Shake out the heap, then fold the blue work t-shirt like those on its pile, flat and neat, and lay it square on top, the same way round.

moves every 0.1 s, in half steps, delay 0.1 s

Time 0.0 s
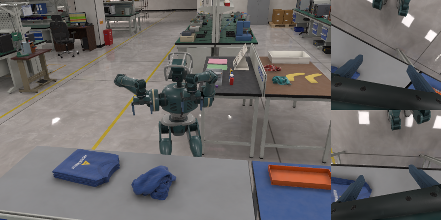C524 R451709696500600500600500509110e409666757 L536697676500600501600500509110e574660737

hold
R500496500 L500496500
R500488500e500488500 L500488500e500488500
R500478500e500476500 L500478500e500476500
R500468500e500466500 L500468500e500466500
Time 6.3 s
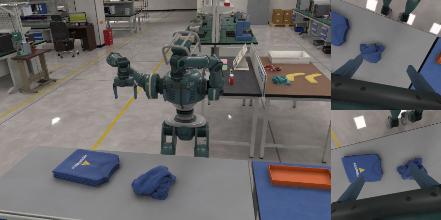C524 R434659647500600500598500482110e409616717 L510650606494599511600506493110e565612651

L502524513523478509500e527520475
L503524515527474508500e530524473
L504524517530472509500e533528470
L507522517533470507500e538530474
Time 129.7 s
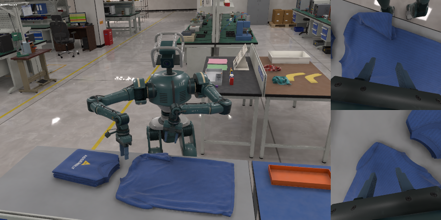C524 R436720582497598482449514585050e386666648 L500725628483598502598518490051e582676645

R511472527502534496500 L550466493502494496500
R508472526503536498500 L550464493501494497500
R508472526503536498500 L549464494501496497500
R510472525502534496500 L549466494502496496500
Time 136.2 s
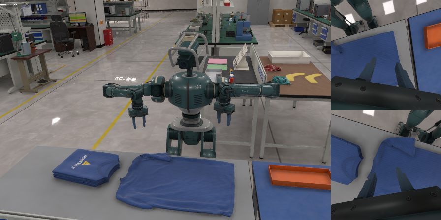C524 R452706639500600499594501534048e400663694 L577694618502600505576501435048e647651636

R498542516500470500497 L513556508498532501497
R498542516500470500500 L513556508500530500500
R500542517500468500500 L512554511500530500500
R498542516500468500500 L512554511499530503500
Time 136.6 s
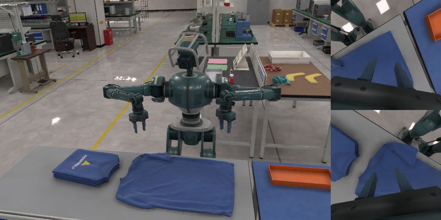C524 R452715643500600500583500555045e400666698 L580707620502600503558501419045e650657639

R498544516500470500500 L514556510499530503500
R498542516500470500500 L513554508498530501500
R501542516500470500500 L513554508498532501500
R500542517500470500500 L513554508500532500500
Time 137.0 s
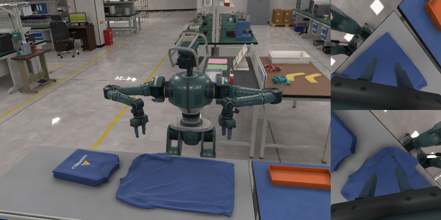C524 R451725647500600500568500574045e399668701 L583719622502600502538501407045e654662642

R498542516500468500500 L514556510500530500500
R498542516500468500500 L512554511498530501500e510512515
R498542516500470500497 L511554509499532503497e509510513
R498544516500470500500 L513554508499530503500
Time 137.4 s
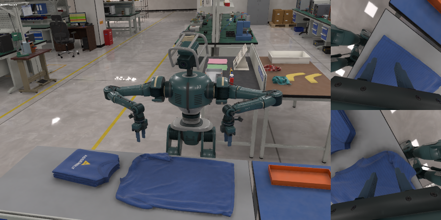C524 R451734650500600500548500588045e399670704 L586731624502600501515501401045e656666645

R500542514499470498500 L513554508498530501500
R500536514499472498500 L511548509498528501500
R499532513500476500500 L508540509500522500500
R498524508500484500500 L506530506500516500500
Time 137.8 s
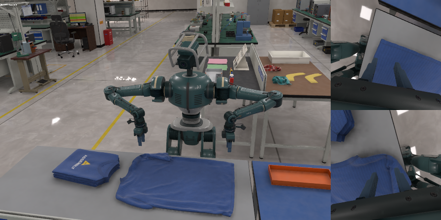C524 R451744653500600500527500596042e399671706 L588743626500600500492500400042e657669648

R499516506500490500500 L505520504498512501500
R499508503500494500500 L504510502
R501502502
hold
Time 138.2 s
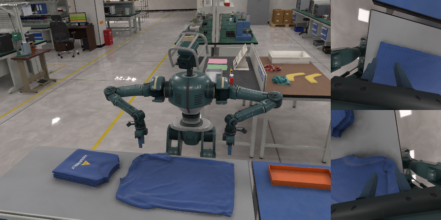C524 R451748655500600500518500598042e399672706 L589747627500600500482500402042e658671649

hold
R500506500 L500508500
R501514502 L500516500
R504524502 L502524499
R504532502500500500503 L503532501
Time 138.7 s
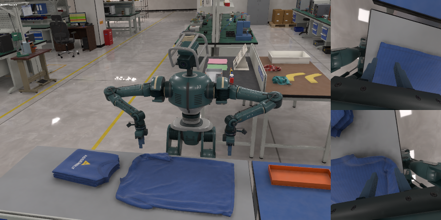C524 R451749655500600500518500598042e399673706 L590749627500600500483500402042e657671648

R505540504e500506483 L504542502
R504544507e503506479 L504548502
R505546504 L503550501
R506546506 L501548502
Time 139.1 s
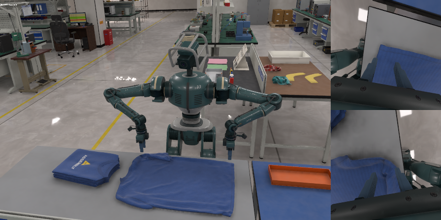C524 R452757656500600500517500598045e399674702 L590758627500600500483500402042e656674647

R504542507 L502542503502500499500
R503534505 L503536501e493504486
R501526502 L503526501
R503518501 L500518500
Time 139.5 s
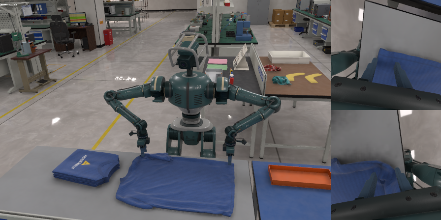C524 R453767657500600500518500598045e400677699 L591768628500600501483501402042e654677643

R501510502 L501510502
hold
L500500500500500500497
hold
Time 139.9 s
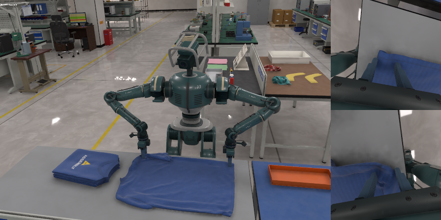C524 R453769657500600500517500598045e400678698 L591770628500600500483501402042e653677643

hold
hold
hold
hold
hold
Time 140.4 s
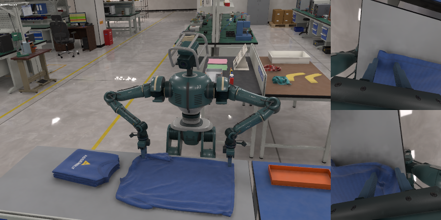C524 R453769657500600500517500598045e400678698 L591770628500600501483501402039e653677643

hold
R500502500 L500502500
R500504500 L500506500
R500506500 L500506500
R500506500 L500504500
R500504500 L500504500
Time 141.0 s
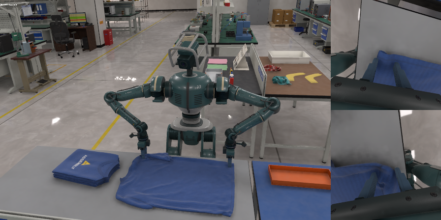C524 R453770657500600500517500598045e400678697 L591771628501600501483501402039e653678642

R500504500 L500506500
R502504499 L500506500
R501504497501502502492 L499506498500500500493
R498506494 L499506496
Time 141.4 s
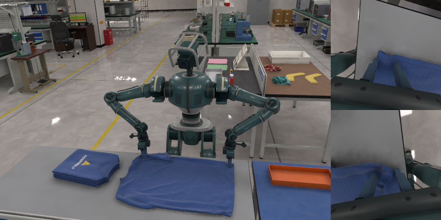C524 R454771657500600500518500598045e400679697 L591772628501600500483500402039e653678642

R499506491500500500490 L499506496501500502490
R499504491500500500492 L500506493
R498504489500500500490 L500504493500500500492
R498504489500500500491 L499504491
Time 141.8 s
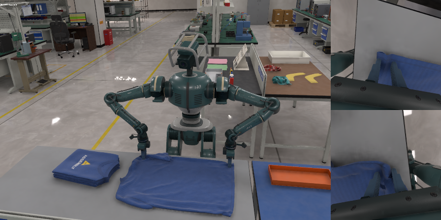C524 R453772655500600500518500598025e401680695 L591772626500600500483500402021e653678642

R498504489500500500490 L499506491502500499493
R498504489 L498504489
R498504489500498500493 L499504491500500500494
R498504487500500500493 L499504488500500500495
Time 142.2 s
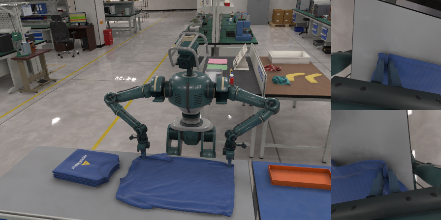C524 R453772654500600500518500598010e401680694 L590772625500600501483501402007e652678641

R499504491500500500500 L500504493500500500500
L500506493
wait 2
R499500496 L501502494
R497494495 L501496494
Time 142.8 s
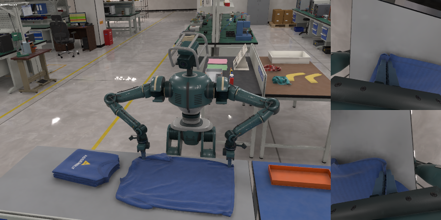C524 R453772653500600500518500598005e401680693 L590772624500600501483501402003e652678640

R497486495500500500495 L501490494
R499478498 L499482496
R498470497 L499476496
R498468494 L500474493
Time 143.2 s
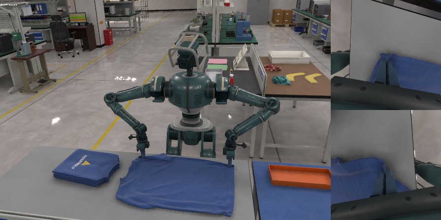C524 R452769652500600500518500598003e401679694 L590770623500600500483500402003e652677641

R497468492500500500500 L499474491
R497468492 L499476491
R497468492 L499476491
R496468491502500499500 L499476491
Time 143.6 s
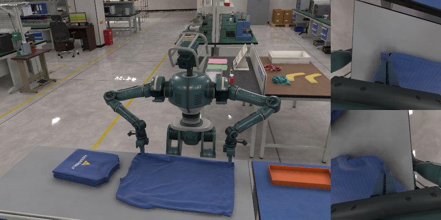C524 R452762650500600500518500598003e400676696 L590764622500600500483500402003e653675642

R497468488504500499500 L498478489503500501500
R497470488504500499500 L497480488504500499500
R497470485504500499500 L498480487504500499500
R494470484504500499500 L498480487504500499500
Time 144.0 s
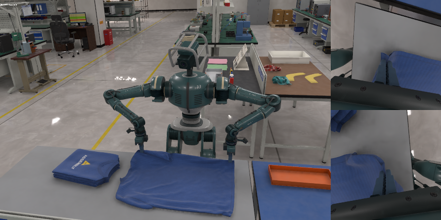C524 R451755648500600502518498598003e400674697 L590759619500600502483502402003e653674642

R495470482504500499500 L497482485503500498500
R495474482506500498500 L496482483503500498500
R495476479506500498500 L495484479506500498500
R494482477507500500500 L496488476506500498500
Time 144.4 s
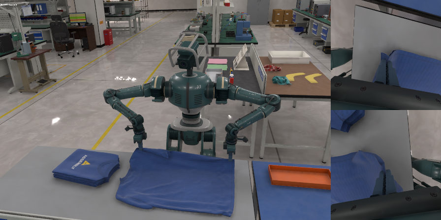C524 R450748644501600505518495598003e400673695 L589755616501600505483505402003e652672640

R497494478509500499500 L496494476511500498500
R497508481513500498500 L495502479515500497500
R496520483515500497500 L495508479515500497500
R497526485515500497500e509504463 L497510481513500498500e475498473
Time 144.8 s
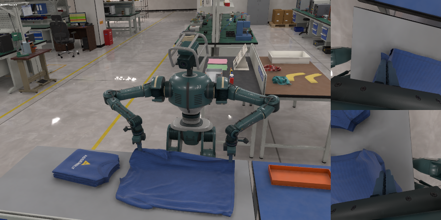C524 R449747639502599513518487598003e401673689 L588753611503599513483513402003e649672635

R498528487513500498500 L498510482513500498500
R498528487512500497500 L498512482512500497500
R497530488512500497500 L496514483512500497500
R495530486513500498500 L495514482513500498500
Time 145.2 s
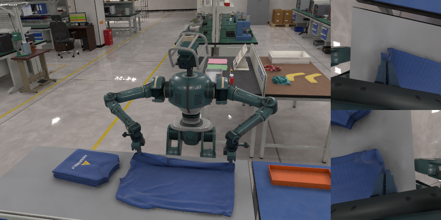C524 R449753636504597523517477596003e404675681 L588756607504597523483523404003e643672630

R497526485513500498500 L497514481513500498500
R498524482515500497500 L497516481513500498500
R497524481515500497500 L495518482513500498500
R495524479515500497500 L494520480514500495500
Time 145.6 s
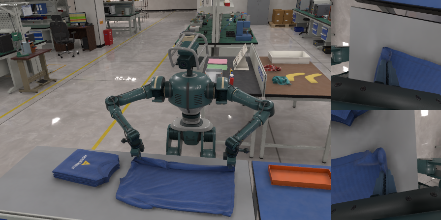C524 R448759633506594533517466593003e407678674 L587759603506594533483534407003e637675625

R495522479513500498500 L497522481514500495500
R495520479512500497500 L497522481513500498500
R497518481512500497500 L496522483512500499500
R497516485511500498500 L495518486509500499500
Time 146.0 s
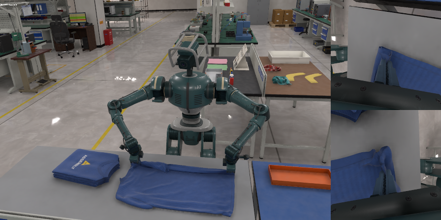C524 R447764628508590543516456588003e412682666 L586764598508590543484544412003e630679620

R499512488507500500500 L499514491508502497500
R499506491504500499500 L500510493
L498504497502500499500
R500502500
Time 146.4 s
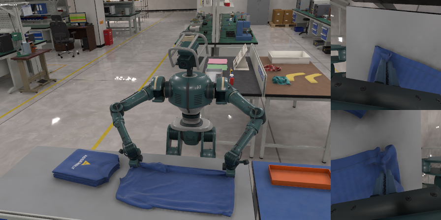C524 R447766625509587549516451586003e416685661 L585767596509587548484549414003e624682617

L500500500
hold
hold
R500500500500500500527 L500500500500500500527
hold
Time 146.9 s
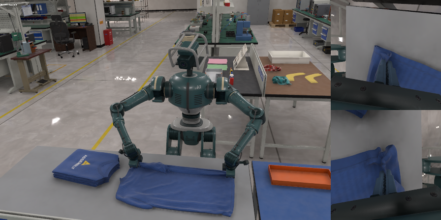C524 R447767625509587548515451586003e416685661 L585767596509587549485549414003e624683617

hold
hold
hold
hold
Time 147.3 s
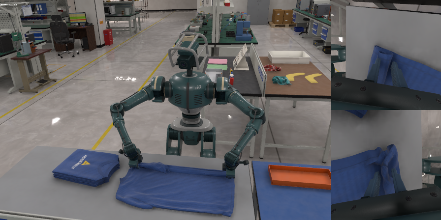C524 R447767625509587548515451586030e416685661 L585767596509587549485549414030e624683617

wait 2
R498494494 L499496496
R497488488498500501500 L497490488498500501500
R497482481496500501500 L495482479496500501500
R496476476494500502500 L495474475494500502500
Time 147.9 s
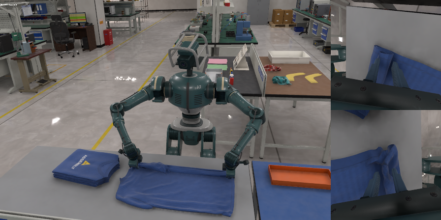C524 R446765624509587548516451586030e416685661 L585766595509587548484549414030e624682617

R495464475491498504500 L495466475489500502500
R496456476488498503500e491470504 L496462476488498503500e510470501
R500454486482500502500e483466514 L497460485483498504500
R503454493478502503500 L500460493478500503500
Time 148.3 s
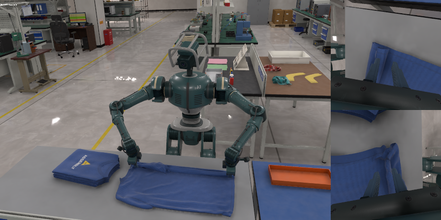C524 R446758619507591542516458589030e415680661 L584759589507590542484543411030e625678617

R506452498476500504500 L502462499475500505500
R510452501476500507500 L503462501475500505500
R514454503477500506500 L504464502476500504500
R516454506478500503500 L504466507478500503500
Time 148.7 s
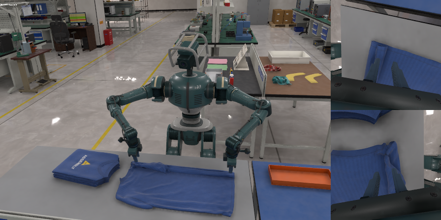C524 R447748618504597525517475595030e409674668 L584751588504597525483525405030e634671622

R519456511478500503500 L506468516479500505500
R520458515481500503500 L506470520481500503500
R518464517483500504500 L508476519485500503500
R516472516488500503500 L507480517488500503500
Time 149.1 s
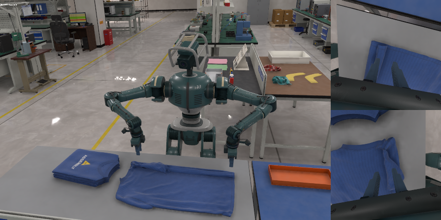C524 R451738620501600508518492598030e406670675 L585744591502600508483508402030e642668628

R512480514491500501500 L505486514489500502500
R509486510496500501500 L502492511
R503494505498500501500 L502496506498500501500
hold
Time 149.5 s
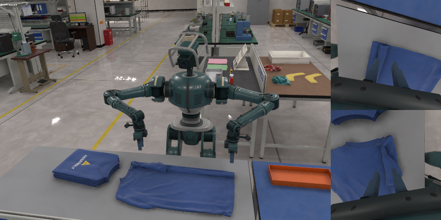C524 R454733623500600501518500598030e404669679 L586740595500600501483501402030e647667633

R500500500
hold
R503500501
R508504504497500499500 L500502507497500499500
R513506513493500500500 L502504513493500500500
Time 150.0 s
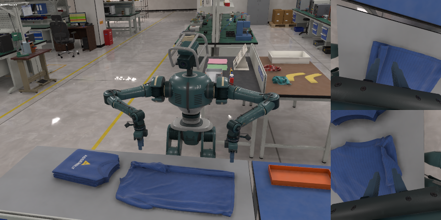C524 R454732623499600500518500598030e404669679 L586740595499600500483500401030e647667634

R521512520491500501500 L503506522489500502500
R530518526488500503500 L502508528488500503500
R536524529483500504500 L503514534484500501500
R540530531481500503497 L505518535479500502497
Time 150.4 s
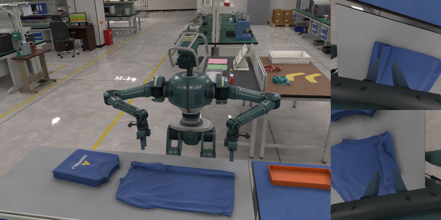C524 R459735627498600493517507598030e403670681 L586741599498600493483493402030e651667638

R541534533479500505500e499514498 L503522534479502505500
R540538531478500503500e504518492 L502524528479500505500
R538542525478500503500 L501528523478500503500
R536546521476500504500 L501532519476500504500
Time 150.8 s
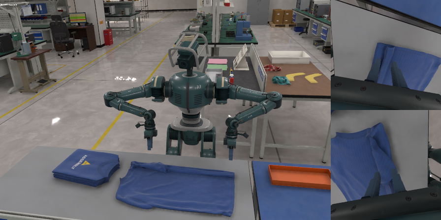C524 R467742634496597477517523596027e404673680 L587746606496597477483477404027e656670645

R533548516475500505500 L501534512476500504500
R531550510475500505500 L501536504475500505500
R528554505476500504500 L499542498475500505500
R524556500476500504500 L497544492476502504500e494518492
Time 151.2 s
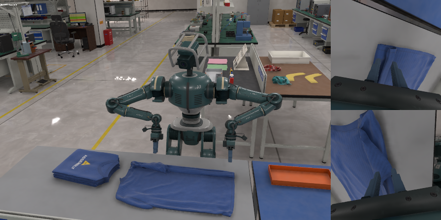C524 R475753638493591460516541590027e407684675 L587753609494591460484459410027e657674648

R519552499481500503500 L498542489481502503500
R513546498483498504500 L498536489485500503500
R509534499488498503500 L497528492488500503500
R504522499493500500500 L497520492492500503500
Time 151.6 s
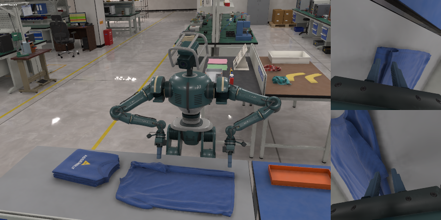C524 R480764638491584447515554583027e413695672 L587762607491584447485446417027e656678646

R502512499496500501500 L499510496496500501500
hold
hold
hold
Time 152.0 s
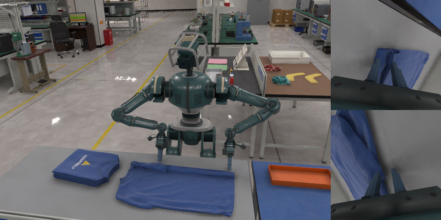C524 R480768638490582443514558580027e414698672 L586765606490582443485442420027e655680646

R501502494 L499500498
R502502489 L496502498
R503502486503502501500 L495504496
R501502487 L495504496501500502500
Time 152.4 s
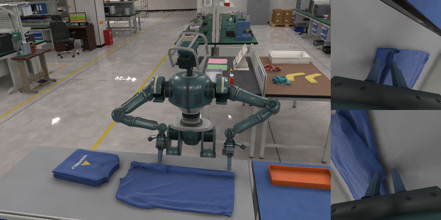C524 R481768637490582444514557581027e414698672 L586765606490582443485442420027e654681645

R498502487500500500500 L497502495
R498502487e502492492 L498502494
R498500487 L497502492
R498500487 L497502492
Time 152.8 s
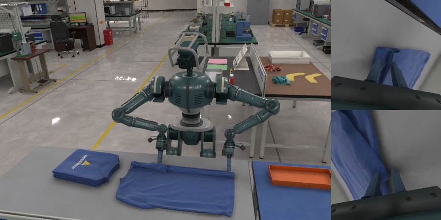C524 R481768634490582444515557581027e415698670 L585766605490582444486443419027e654681644

R499500488 L496502491
R498498489 L495502489
R497494492 L497502488
R499494496 L497502488
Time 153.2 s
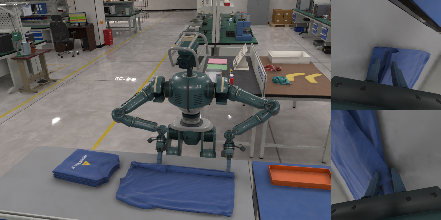C524 R480768631490582444515557581027e415697669 L584766603490582444486443419027e653681643

R501494497500500500497 L495500486
R499494496 L495500486
R497494492 L498500487
R498496489 L498500487
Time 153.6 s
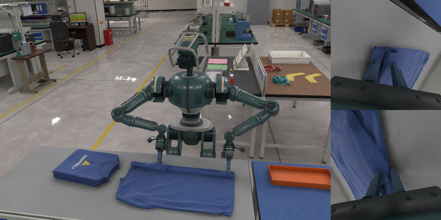C524 R480767630490582444514557581024e415696669 L584767600490582444486443419027e652681641

R497498488 L497500488
R498500487 L498500489
hold
hold
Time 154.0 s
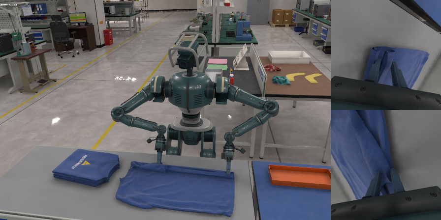C524 R480766628490582444515557581024e415695668 L583767597490582444486443419027e651681640

hold
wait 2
R500500500504500499500 L500502500508500497497
R500502500511500498497 L500502500514500495500
R500504500512500497500 L500502500515500497500
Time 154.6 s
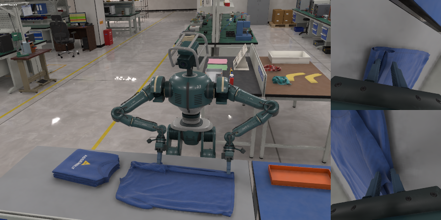C524 R480766628490583445514556582024e415695668 L583767597490583446485445418025e651681640

R501504502512500497497 L500502500515500497500
R501502502513500498500 L501502502517500496500
R499502503513500498497 L501504502517500496494
R501502504515500497500 L499504503515500497500e490488485
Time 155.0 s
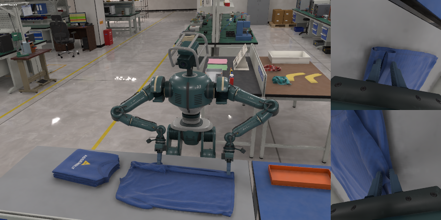C524 R480767628491588453515548587018e415693667 L583767598492589456484455412024e649679638

R501502504515500497497 L501502504515500497495
R501502502515500497500 L502502503515500497500
R502502503515500497494 L501502504515500497493
R502504506514500495494 L500504507515500497493
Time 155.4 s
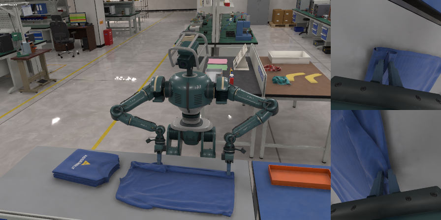C524 R480767629493593463516537591012e414691666 L584768598494594466483466407013e648677635

R503504508511500498495 L501502509512500497500
R501502504506500498500
R501500502 L501502502
hold
